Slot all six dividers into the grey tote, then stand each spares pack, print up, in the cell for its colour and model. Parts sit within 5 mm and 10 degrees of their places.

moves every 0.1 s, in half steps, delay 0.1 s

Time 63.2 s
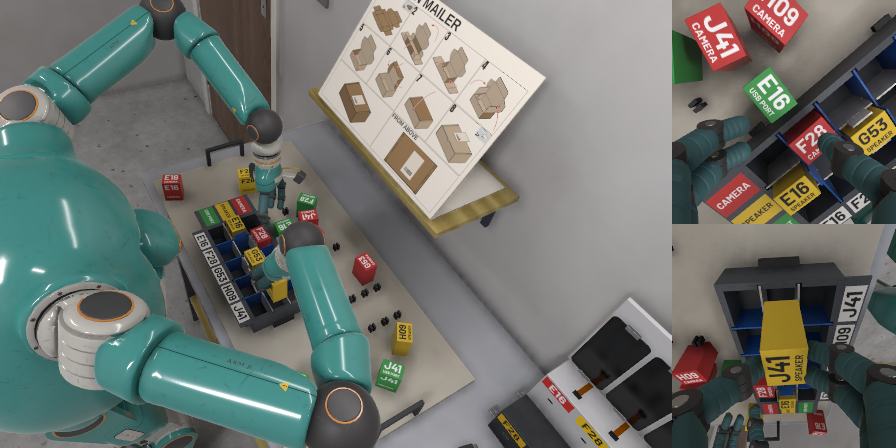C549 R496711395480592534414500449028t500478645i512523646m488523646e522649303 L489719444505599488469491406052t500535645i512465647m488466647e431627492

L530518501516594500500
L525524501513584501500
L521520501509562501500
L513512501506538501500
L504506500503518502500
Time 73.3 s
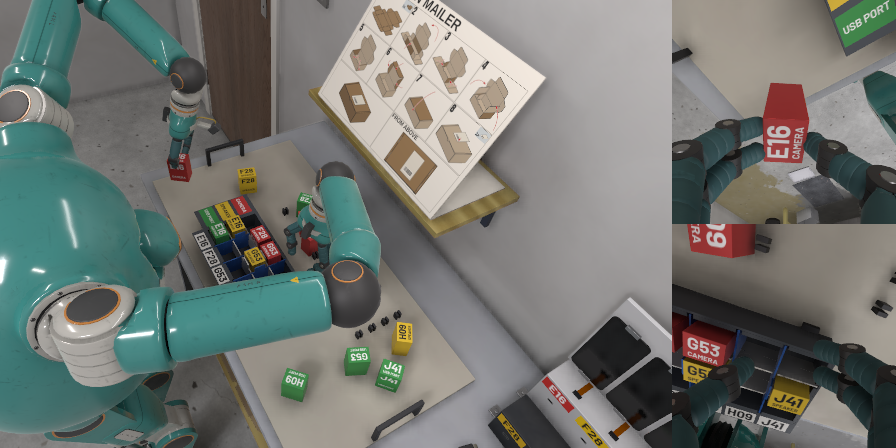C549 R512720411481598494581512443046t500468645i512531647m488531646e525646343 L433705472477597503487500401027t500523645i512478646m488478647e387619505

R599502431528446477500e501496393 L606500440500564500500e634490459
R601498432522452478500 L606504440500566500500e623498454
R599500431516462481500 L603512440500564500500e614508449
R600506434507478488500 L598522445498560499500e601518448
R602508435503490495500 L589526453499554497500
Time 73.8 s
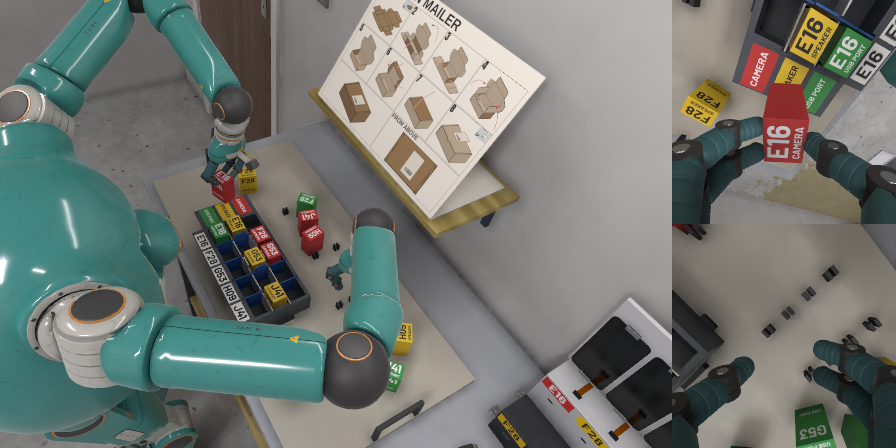C549 R540720393499599512599503487046t500468645i512531647m488531646e525644315 L462705456482597516434500425027t500523645i512478646m488478647e423616493

R596514441 L564522466501540498500
R584522445 L538518479500524500500
R561518460 L518508490498510499500
R538512476
R515506490 L499500502501500498500
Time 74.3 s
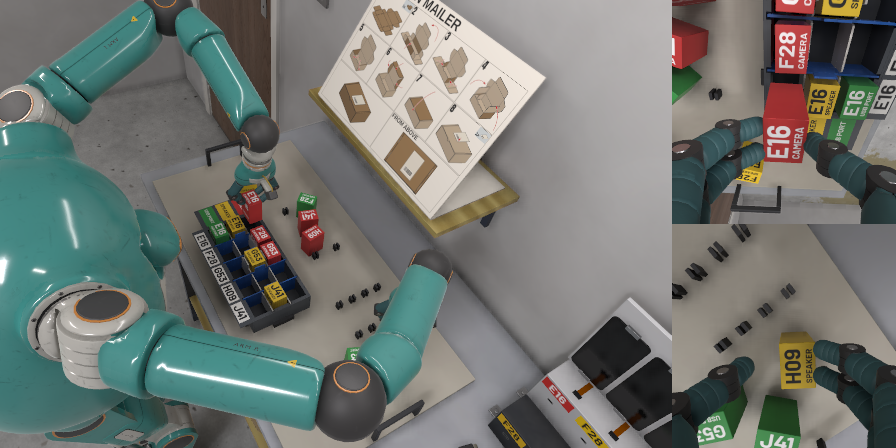C549 R563724378500599514600501491046t500468645i512531647m488531646e524648309 L477710448488597520414500449027t500523645i512478646m488478647e437620485

R504502498
L500500500
hold
R500502500
R498510496 L497504501497500501500
R497518493 L496512502
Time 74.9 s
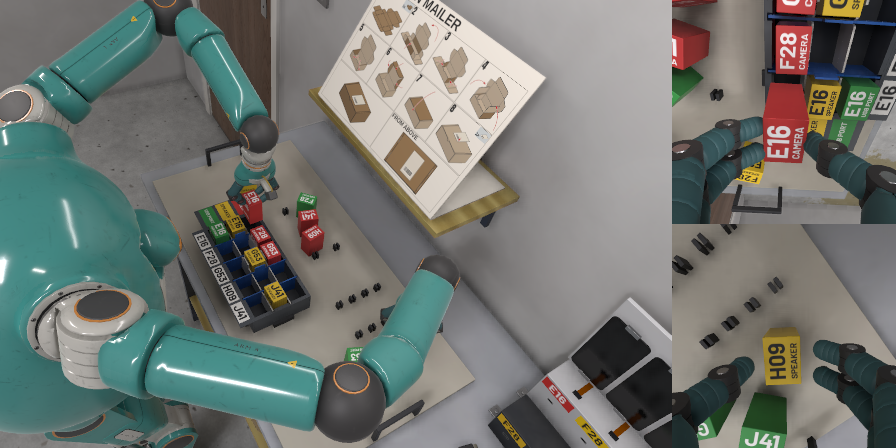C549 R565724377501599514600501491046t500468645i512531647m488531646e524648309 L477710448489597521414500450027t500523645i512478646m488478647e437620484

R499524495 L496528502
R499524497t500504500i500496500m500496500 L499542502
R500520500i500495500 L500552500
R500512500t500504500i500495500m500496500 L500552500
R500506500t500504500i500495500m500496500 L500542500
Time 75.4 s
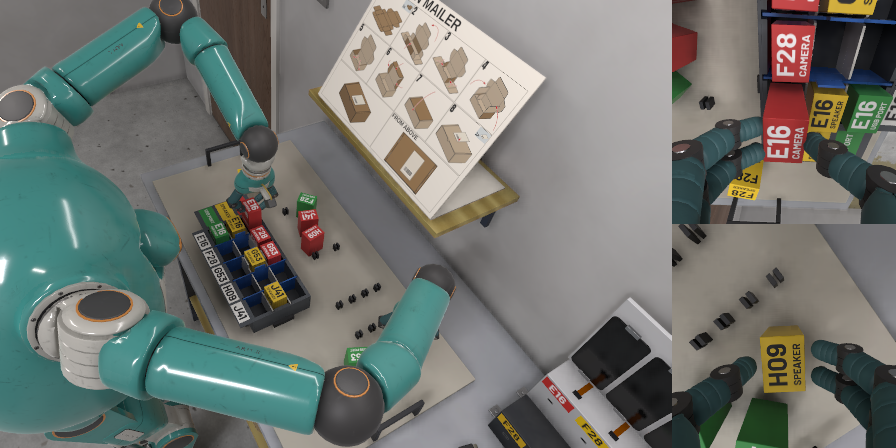C549 R565730375501599514600501491041t500470645i512528647m488528646e524651309 L476718448488597519414499450027t500523645i512478646m488478647e439626485

Rt500504500i500495500m500496500 L500530500t500490497i500508498m500508498e510512494
Rt500504500i500495500m500496500 Lt500497499i500503499m500503499
Rt500504500i500495500m500496500 Lt500501500i500499500m500499500
Rt500499500i500499500m500496500 L500498500t500502500i500498500m500498500
R500498500t500501500m500501500 L500496500t500503500i500497500m500497500
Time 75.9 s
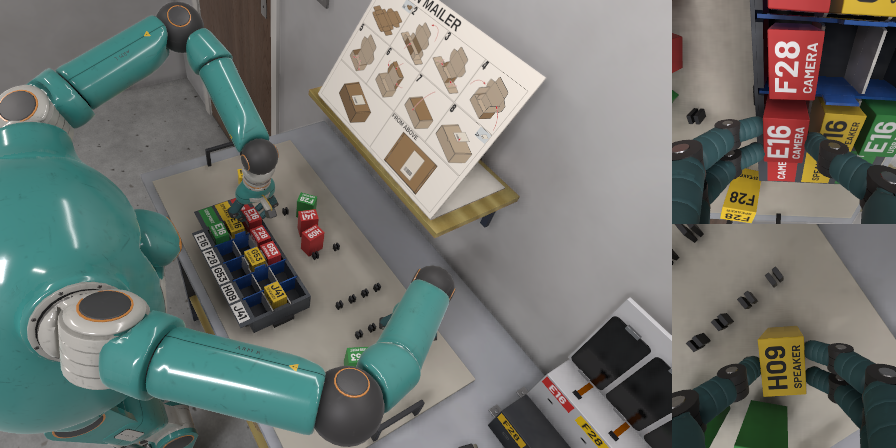C549 R565731375501599514600501491031t500475645i512522647m488523646e524651309 L476725448488597519414500450029t500524645i512477647m488477647e441629485

R500492500t500505498i500495498m500498499 L504484500500502500500t500504500i500496500m500496500
R500484500t500511497i500492498m500495499 L511474502500504500500t500504500i500496500m500496500
R497470501500498500500t500514496i500489497m500490498e498480499 L533474508498508499500t500511500i500489500m500489500
R493458503500492500500m500491497e498474499 L558484511494514499500i500490500
R483448509500474500500i500489497m500490497 L584498515492520498500
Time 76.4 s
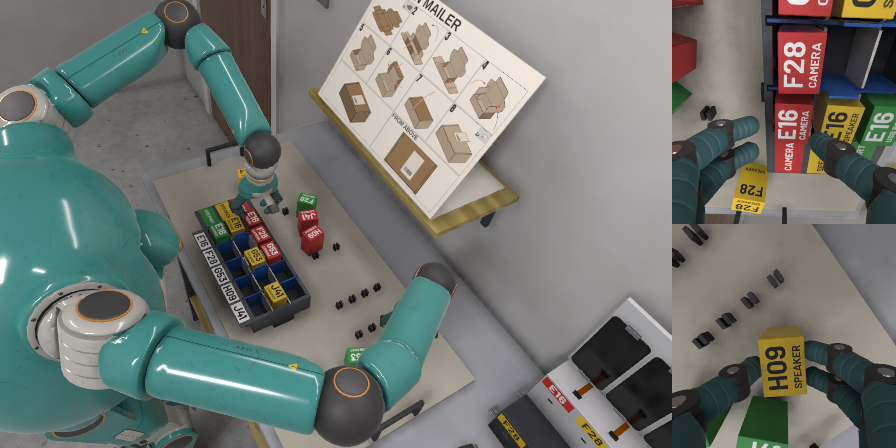C549 R564727376500599514600501491028t500477645i512522647m488522646e523649309 L480721449489598519412500452042t500530645i512471647m488471647e440627484

R467446513499454502500 L600508520492524498500
R453440521500432500500 L604514520493524496500
R442442523500416500500 L594518519494522494500m500499500
R435450527500408500500 L568518515496518495500
R434458528500406500500e503482518 L542512508498512496500
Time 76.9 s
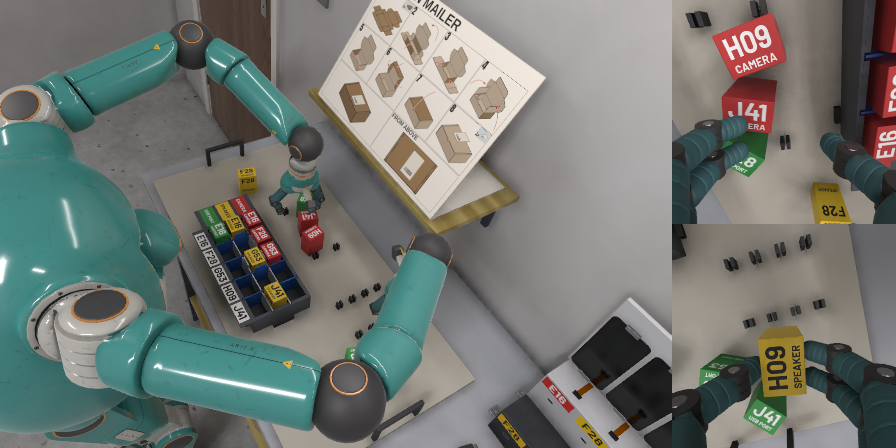C549 R554712380494599512592501539028t500477645i512521647m488522646e523643308 L505723453495599514404499471056t500537645i512464647m488464647e447636479

R434472528500404500500e505486524 L521506503
R433486527500406500500e507496527 L506502501
R434494528500406500500e507502532
R435500527499406502500e506506536
R434500528499406502500e507504539
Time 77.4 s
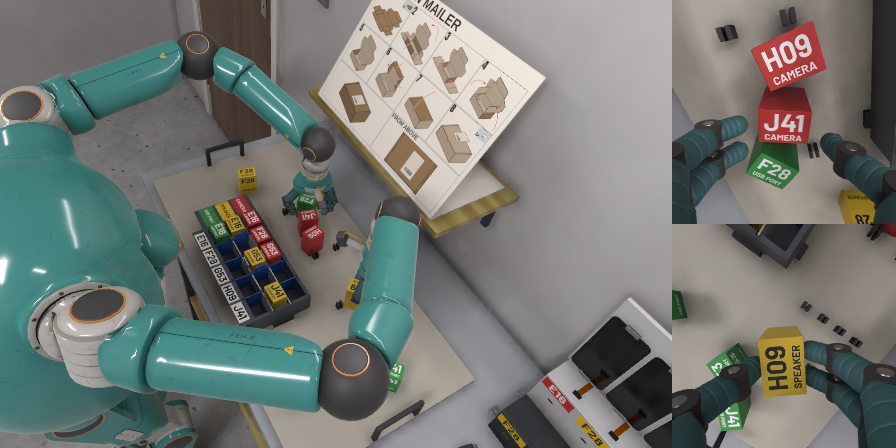C549 R537706387487599503529501596028t500477645i512521647m488522646e524641314 L510724454497599513403500476056t500538645i512464647m488464647e450639478

R431502529501406503500e506506541
R434502528502406501500e505506543
R434496528502406501500e503502546
R433502527500406500500e503504550
R434500528500406500500e502504552
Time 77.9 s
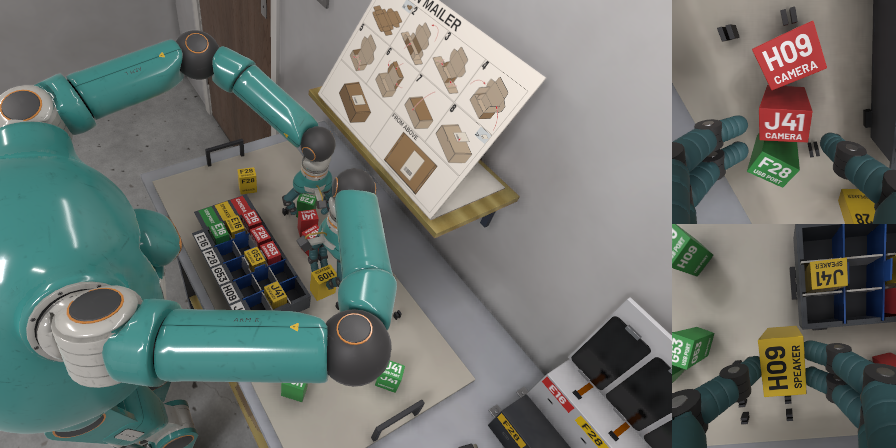C549 R519706395487599492445500583028t500477645i512521647m488522646e525642325 L511724454497599513403501476056t500538645i512464647m488464647e449639477

R433500527500406500500e499502553
R433502527500406500500e498504555
R433506527502406501500e495504555
R434512526501408503500
R436520525500414500500
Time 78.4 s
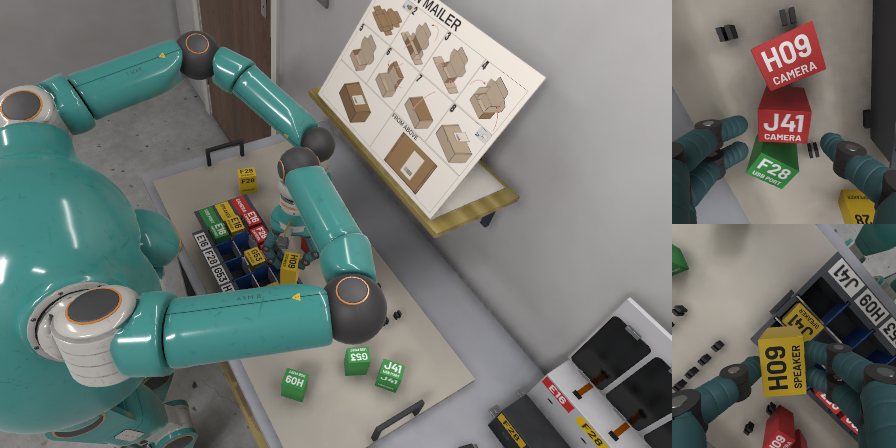C549 R501706402498599486401499511028t500477645i512521647m488522646e525643340 L510724454497599513403500476056t500538645i512464647m488464647e449639477

R445526523500422500500
R459524515502442501500
R474516508502464501500
R488508504500484500500
hold
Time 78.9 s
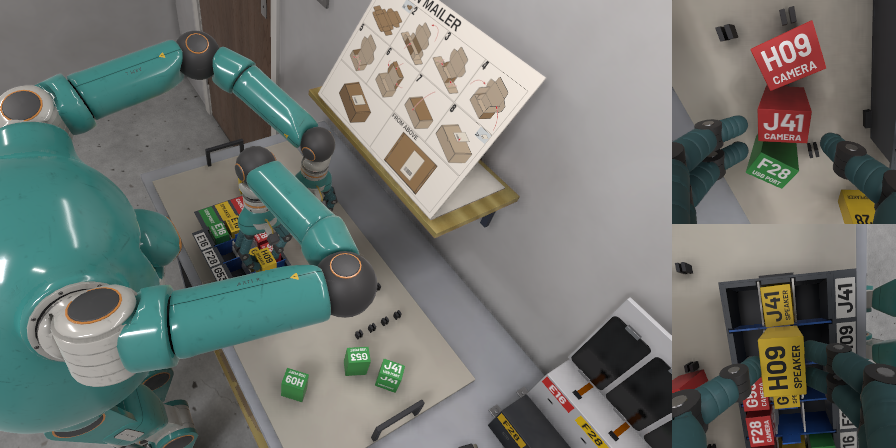C549 R488712407506599487413499451028t500477645i512521647m488522646e523647351 L510724455497599513403500476056t500538645i512464647m488464647e449639478

R502498501500500500500
hold
hold
R500504504500502500500
R500508507
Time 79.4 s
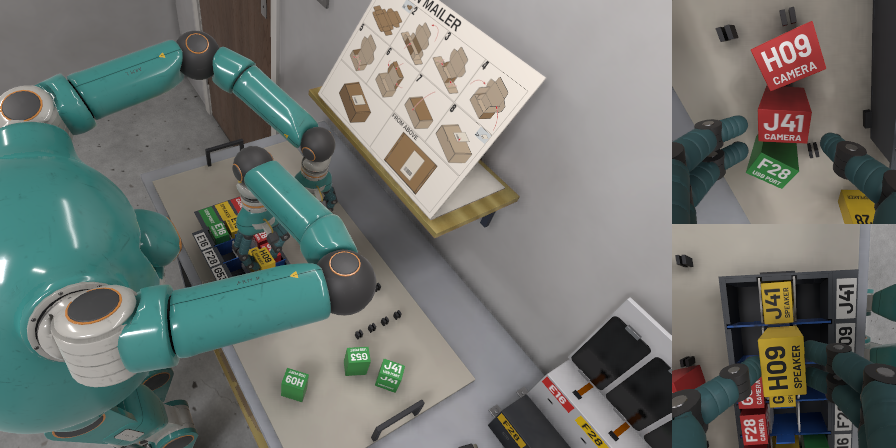C549 R488712407506599487414499449028t500477645i512521647m488522646e523647352 L510724454497599513403500476056t500538645i512464647m488464647e449639478

R502508508499502502500
R501508505499502502500
R501520503 L501508498
R499534502 L502516497
R500546500 L502522497
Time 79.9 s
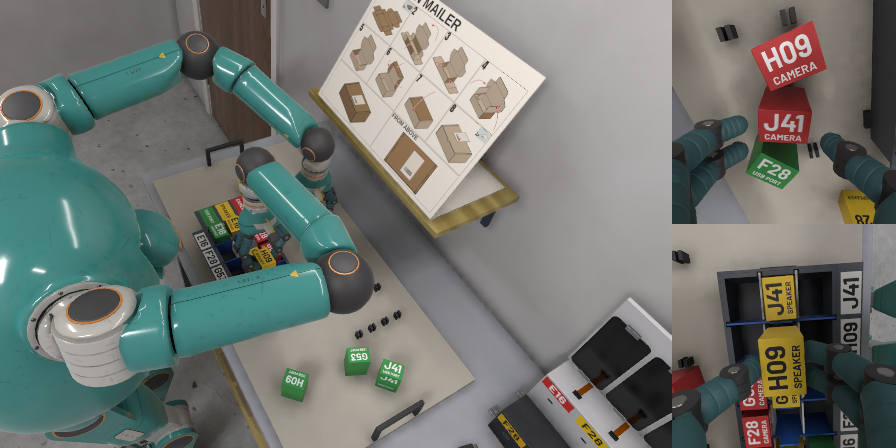C549 R488715409505599487413498451028t500477645i512521647m488522646e523649353 L511725454497599513403501476056t500538645i512464647m488464647e450639477

R502552501 L503522499498500499500t500496500i500504500m500504500
R500548500e497522505 L502518501t500495500i500505500m500505500
R499540502 L499512502t500495500i500505500m500505500
R500528500 L500506500t500495500i500505500m500505500
R500520500t500509497i500492498m500493498 Lt500495500i500505500m500505500
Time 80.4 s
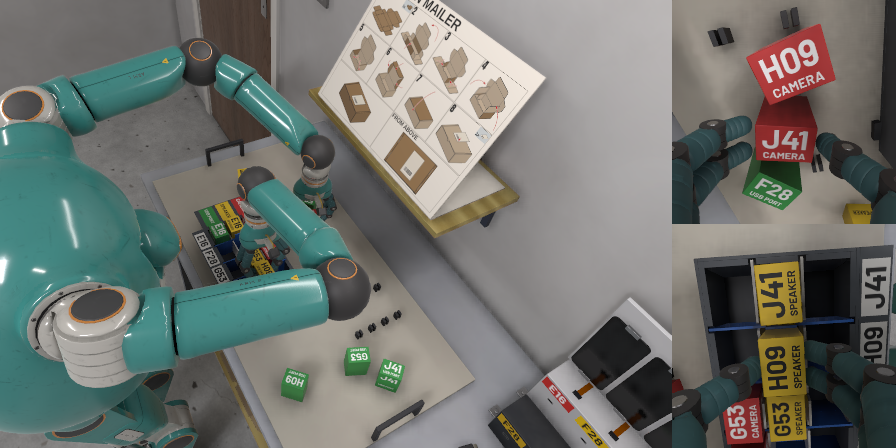C549 R488727409506599487413498451028t500477645i512521647m488522646e522656354 L511730454497599512403501476048t500533645i512468647m488468647e450643477

R500508500t500503499i500497499m500498499 Lt500495500i500505500m500505500
Rt500499500i500501500m500501500 Lt500499500i500505500m500505500
R500500500t500498500i500502500m500502500 Lt500497499i500502499m500503499
R500496500t500497500i500503500m500504500 L500496500t500491497i500506498m500506498
R501482498t500496500i500504500m500505500 L500484500t500485496i500508498m500508498
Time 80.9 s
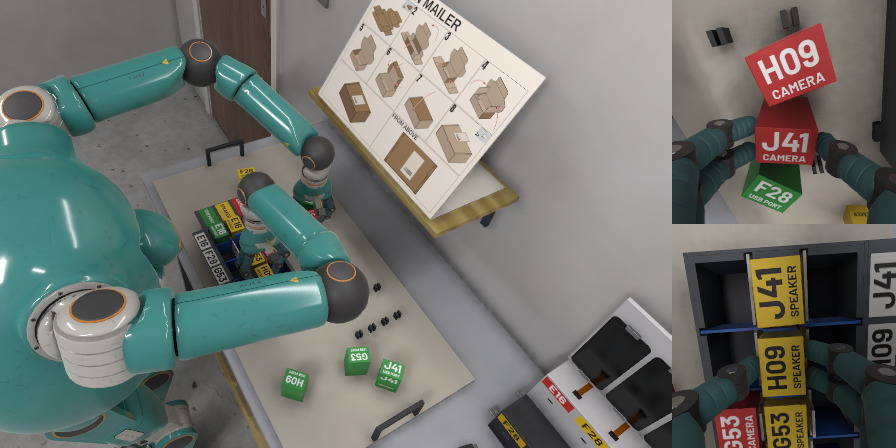C549 R488729409505599487413498451031t500475645i512523647m488523646e522657354 L511730454497599512403501476042t500531646i512472647m488472647e450643477

R509468493500502500500 L500466500i500509498m500509498
R527460479501506498500i500504500 L499434497500496500500i500510498m500510498e494456499
R545462459501510498500t500497500i500505500m500504501 L497410489499490502500
R570474437500516500500t500492500i500510500m500509501 L498406468500472500500
R591492422500522500500t500492500 L494422448500450500500
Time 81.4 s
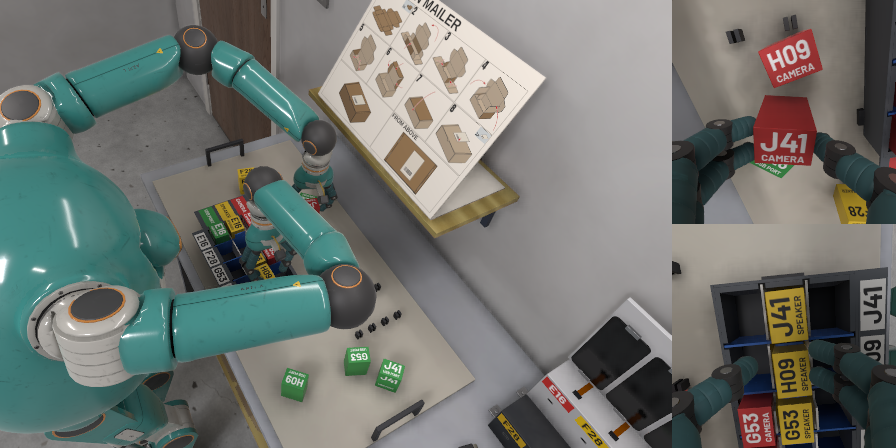C549 R494721405506599487411499454041t500470645i512528647m488528646e524652347 L511717453497599512404500472039t500529645i512472646m488472647e449635477

R603500413500524500500m500506500 L494450424499424502500
R605500409500524500500e498482387 L492476409499406502500e526478448
R605504409500524500500e491480394 L490494399501398503500e527484444
R604508411501522498500 L489498398500394500500e523486446
R597514416499522497500 L489506398500394500500e520492451
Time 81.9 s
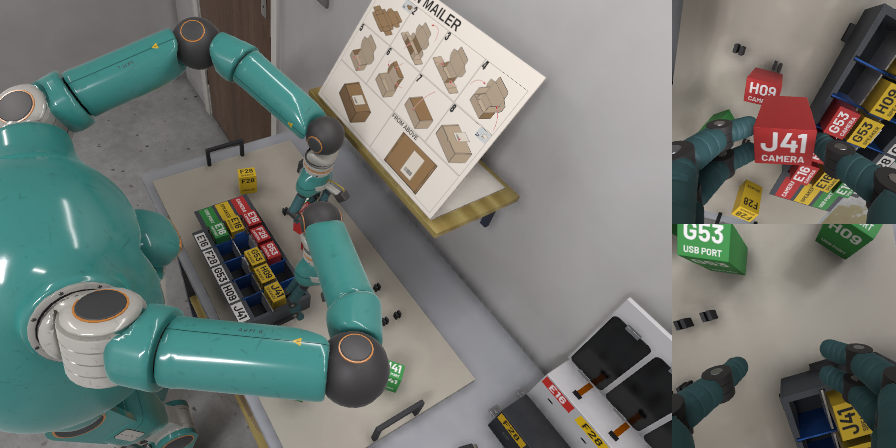C549 R520721381502599486403499474056t500463645i512536647m488536647e525648317 L508705433489599507445500417039t500529645i512472646m488472647e453626466

R588516427499520497500 L489510401500396500500e516490454
R563518445500514500500 L488524407499402502500e517498456
R541510466500508500500 L491524418497412501500e514496462
R520504486499504497500 L492522439498434499500e508496470
L495518462500458500500e506500482
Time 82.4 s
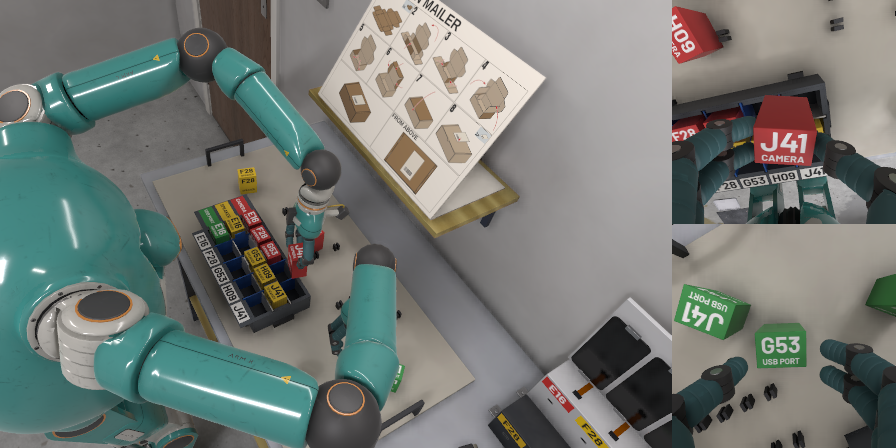C549 R540724364501599486401499489057t500463645i512536647m488536647e521647302 L505709407487599495532499405039t500529645i512472646m488472647e458624454

R499498502 L499506483500480500500
hold
R500498500500500500500
hold
hold
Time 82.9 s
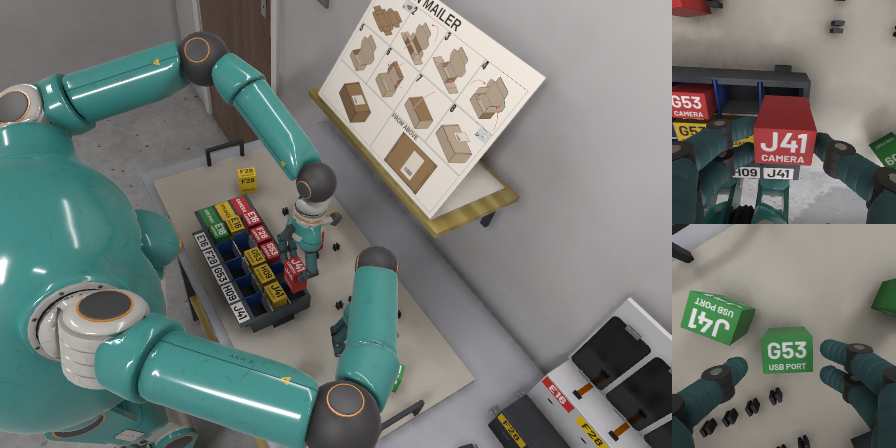C549 R540724363502599486401500490057t500463645i512536647m488536647e522647302 L504711402488599492550499413039t500529645i512472646m488472647e459624451

L497504501502500501500
L495506501
R497508498 L495506501501500503500
R496516495 L497506501501500503500
R496522495 L498520499
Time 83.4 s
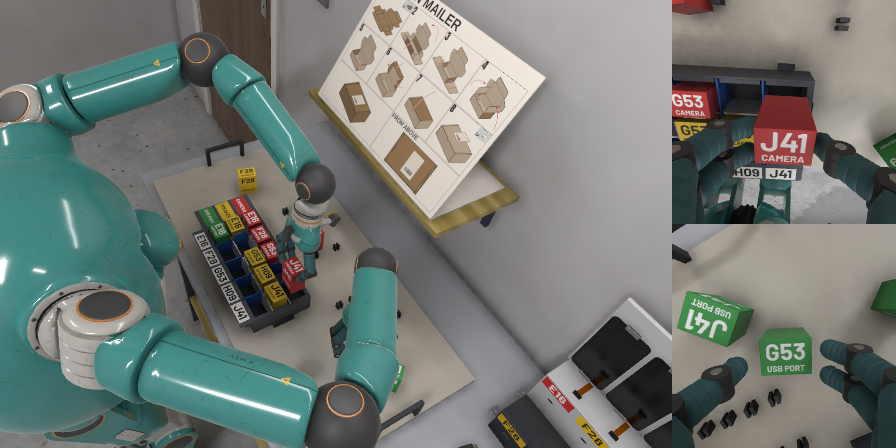C549 R540726363501599486401500490057t500463645i512536647m488536647e522647302 L504712402487599493550500413039t500529645i512472646m488472647e459625451

R498522499t500504500i500496500m500496500 L500536500
R500518500t500505500i500495500m500495500 L500550500
R502514501i500495500m500495500 L500554500
Rt500505500i500495500m500495500 L500550500501500498500
Rt500505500i500494500m500495500 L500542500
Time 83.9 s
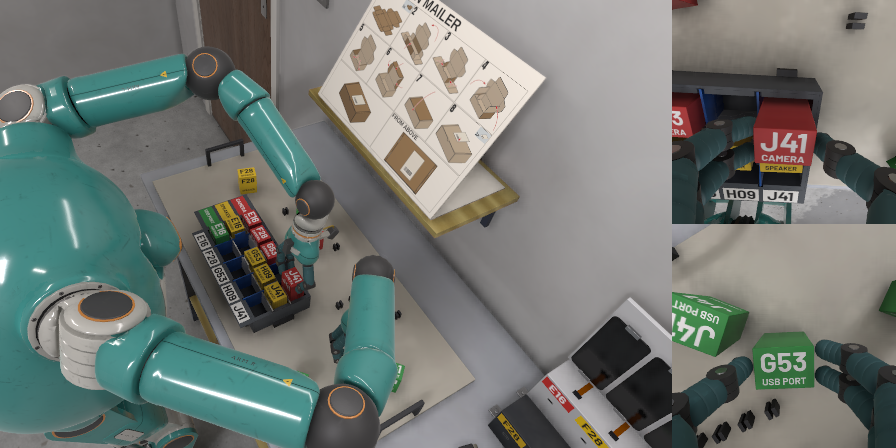C549 R540730363501599486401500490048t500467645i512532647m488532647e522650302 L503724402486599493550501413039t500529645i512472646m488472647e461631450

Rt500505500i500494500m500494500 L500530500
Rt500499500i500498500m500494500 L499520502t500490498i500508498m500508498
Rt500503499i500497499m500498499 Lt500497499i500503499m500503499
R500498500t500509498i500494498m500495498 Lt500501500i500499500m500499500
R500484500t500515496i500491497m500492497 L501498498t500502500i500498500m500498500
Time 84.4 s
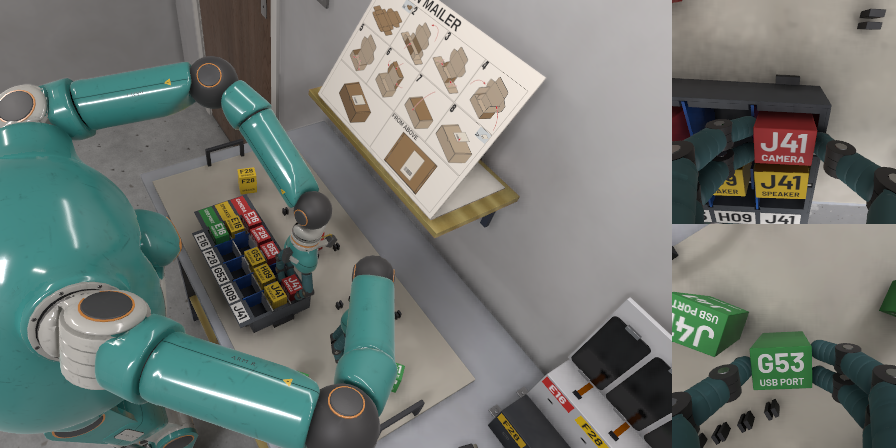C549 R540730363501599486401500490042t500469645i512528647m488528647e522650302 L503729402487599493550501413041t500530645i512472646m488472647e462635450

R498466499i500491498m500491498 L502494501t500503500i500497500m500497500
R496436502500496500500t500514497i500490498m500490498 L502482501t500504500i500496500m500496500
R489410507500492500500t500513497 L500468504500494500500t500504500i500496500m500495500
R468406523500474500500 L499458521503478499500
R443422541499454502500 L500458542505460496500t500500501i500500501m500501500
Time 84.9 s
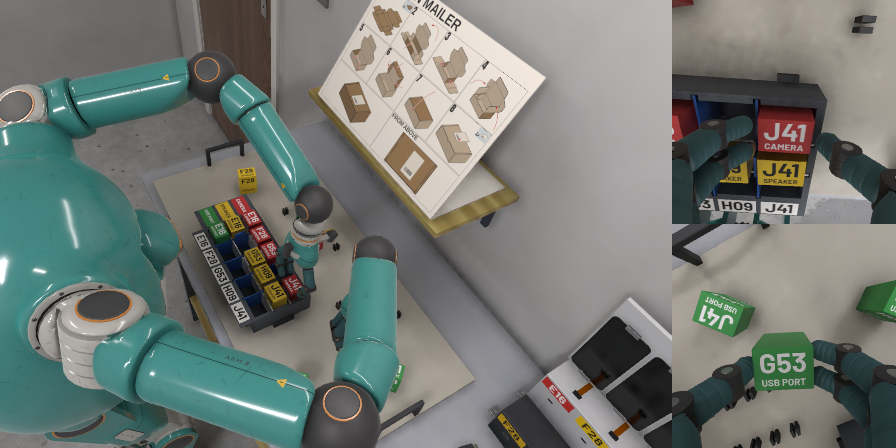C549 R538715364502599486401500485040t500471645i512528647m488528646e521644301 L504724403488599493553501415050t500535645i512467646m488467647e461633450

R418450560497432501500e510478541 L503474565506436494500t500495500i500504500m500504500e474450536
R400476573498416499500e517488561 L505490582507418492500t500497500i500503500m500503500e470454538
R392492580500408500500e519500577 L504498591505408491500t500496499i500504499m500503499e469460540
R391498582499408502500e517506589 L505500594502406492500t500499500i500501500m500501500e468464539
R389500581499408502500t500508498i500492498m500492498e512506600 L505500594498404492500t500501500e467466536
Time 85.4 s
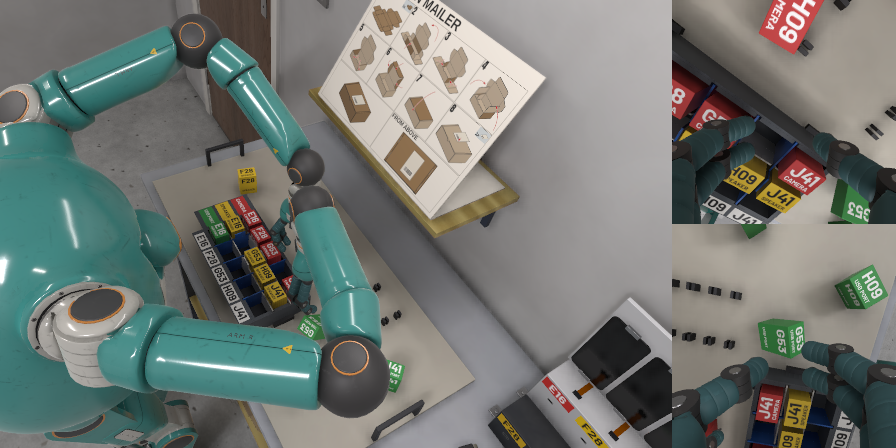C549 R514705382511599490435500424022t500481643i512520645m488520645e524640313 L505720423498600493595499468044t500531645i512470646m488470646e454621460

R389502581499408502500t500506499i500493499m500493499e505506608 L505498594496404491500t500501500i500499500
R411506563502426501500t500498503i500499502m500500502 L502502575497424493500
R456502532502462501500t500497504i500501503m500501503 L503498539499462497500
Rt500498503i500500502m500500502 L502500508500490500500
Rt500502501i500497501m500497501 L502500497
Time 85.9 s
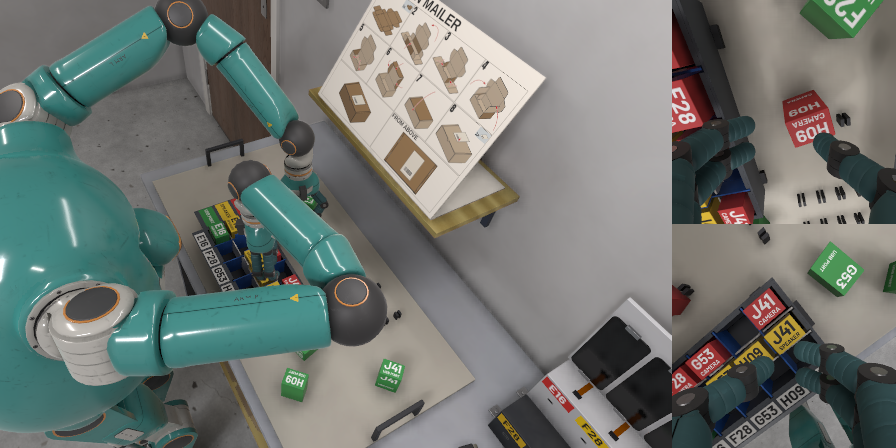C549 R493706398514599498490499401016t500483645i512516646m488517646e525641336 L506720440508599493596495529045t500532645i512470646m488470647e447615467

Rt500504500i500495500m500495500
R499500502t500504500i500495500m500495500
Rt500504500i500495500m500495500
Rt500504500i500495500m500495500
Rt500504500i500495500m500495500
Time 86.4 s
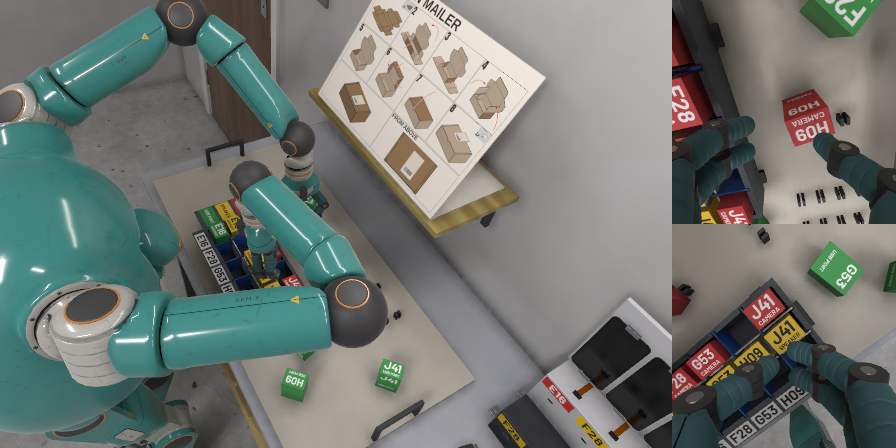C549 R493706398514599498489500401005t500488645i512510647m488510647e525641336 L506720440508599493596495529045t500532645i512469646m488470647e448615467

Rt500499500i500501500m500501500 L500500500
Rt500489500i500512500m500512500
Rt500480500i500521500m500521500
Rt500475500i500526500m500525500
Rm500519500
